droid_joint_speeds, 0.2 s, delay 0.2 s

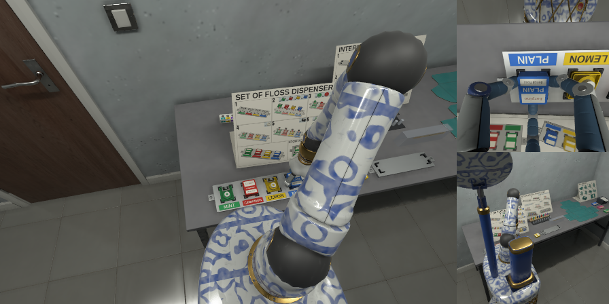R joints 36 38 5 131 -16 12 -77, 345 -178 29, 0 -1 -100, 49 87 0, 49, tips 0 -32 145, 28 17 145, -27 16 145. Torso joints 567. Base. Head -10 57. Camera 9 139 798, 54 -10 -83, -17 -98 0

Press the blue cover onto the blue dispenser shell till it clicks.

[0.00, 0.00, 0.00, 0.00, 0.00, 0.00, 0.00, 0.62, 0.000, -0.171, 0.078, 0.207, 0.122, 0.128, -0.200, 0.113, 0.123, 0.001, 0.000, 0.000, 0.00, 0.00, 0.00]
